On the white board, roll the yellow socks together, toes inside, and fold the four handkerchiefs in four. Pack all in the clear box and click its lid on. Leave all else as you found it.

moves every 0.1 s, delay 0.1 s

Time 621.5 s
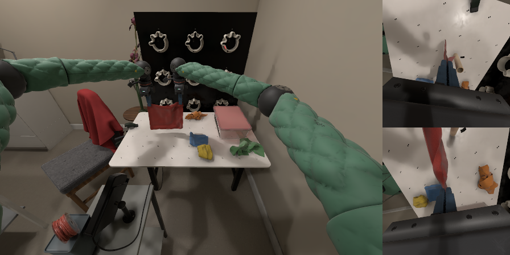C537 R484596450500600500500500600002e578550365 L435600450500600499500501600002e366524343 E502536

hold
hold
hold
hold
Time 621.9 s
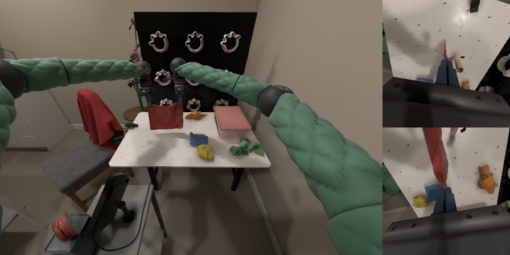C537 R484596450500600500500500600002e578550365 L434600450500600499500501600002e366524343 E502536

hold
hold
hold
R501506497 L501506497
R501514494 L501514494
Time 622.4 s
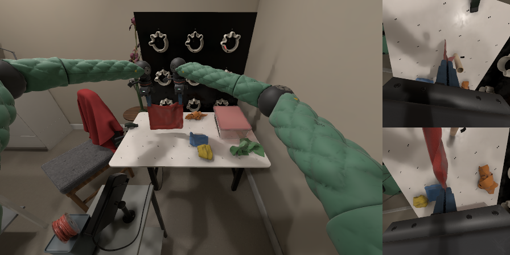C537 R484596450500600500500500600002e579550365 L435600450500600500500500600002e366524343 E502536

R502521492 L501521492
R501523490 L501523490
R501520487 L501521487501500500500
R501517485501499500500 L501516485502500500500
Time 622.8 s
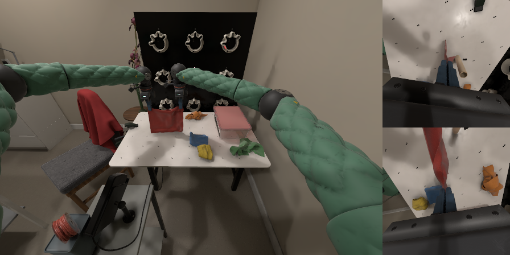C537 R484605447500600500500500600002e581555364 L434609447500600499500501600002e364528342 E502536

R501511482502500500500 L501511482502500500500
R501511479502500501500 L501510479
R501512476 L501512476501500500500e494507497
R502515475501500500500 L500514476502500500500e493506496
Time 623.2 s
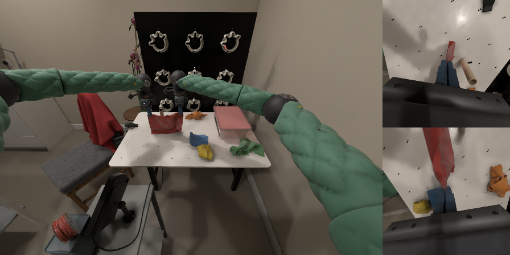C537 R484611440500600503500497600002e588559363 L435615440500600502500498600002e359529339 E502536

R500519472502500500500 L500518473503500500500
R500525469503500500500 L501523468503500500500
R500529466504500500500 L501528465503500500500
R501532464504500500500 L501529464503500500500
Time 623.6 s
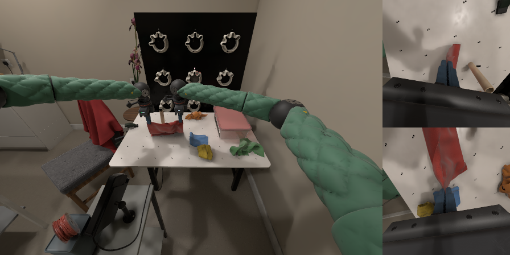C537 R484620429500600506500494600002e595565361 L435624428500600506500494600002e352532333 E502536

R502532466 L500529466503500500500
R501532466502499500500 L501530467503500500500
R501532467502499500500 L501529467502500500500e494513496
R500529469502500500500 L501526469502500500500e494512496
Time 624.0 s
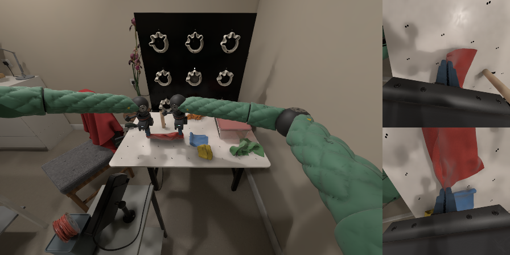C537 R484634415500599511499489599002e601572359 L435637415500599510500490599002e346536329 E502536

R501526471502500500500 L500521471502500500500e496510497
R501523473 L501518472
R501519477501500500500 L501513477501500500500
R501513483 L500509483501500500500
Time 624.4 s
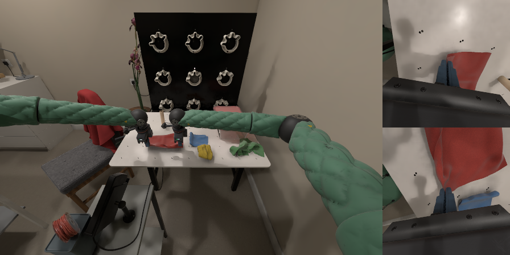C537 R484645403500599513500487599002e604577357 L435646403500599513500487599002e342539326 E502536

R500507490501500500500 L501505490
hold
hold
hold
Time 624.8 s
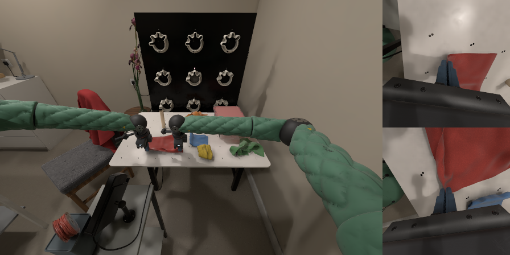C537 R484648401500599514500486599002e604579357 L435648401500599513500487599002e342540325 E502536

hold
R501497493500500500523 L501497493501500500523
R501497487500500500540 L500496487501500500540
R501495483500500500540 L500495483500500500540
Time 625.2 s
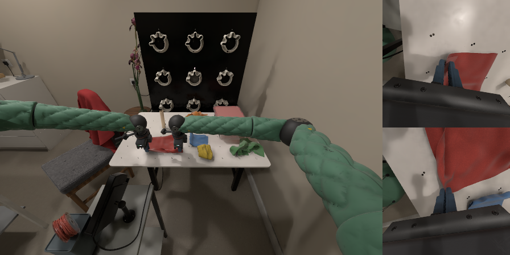C537 R484647398500599514500486599015e605579357 L435647398500599514500486599032e340540324 E502536

R501492484500500500535 L500492485
R501484489 L501484489e500494499
R501476495 L501476494
R501471498 L501471497
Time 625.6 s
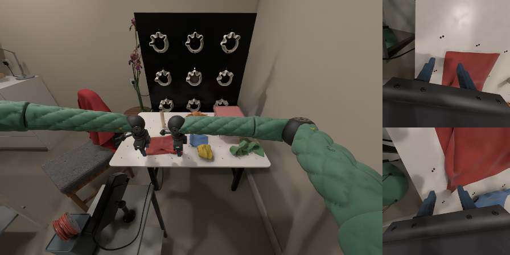C537 R484642394500599514500486599050e606576357 L435642394500599514500486599051e338537321 E502536

R501474498 L501474498
R501484498 L501483499
hold
hold
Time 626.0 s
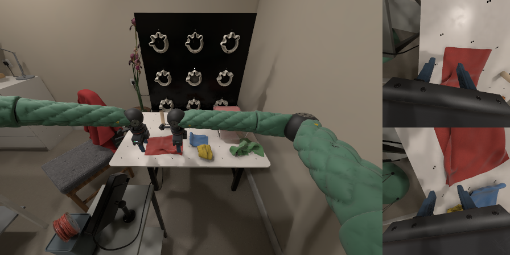C537 R484635394500599514500486599050e607573358 L435635394500599514500486599051e337535319 E502536

hold
R500501507499499500500 L499501504498498500500
R499504515497497500497 L498504511496496500497
R499508528495496500500 L497508521495496500500
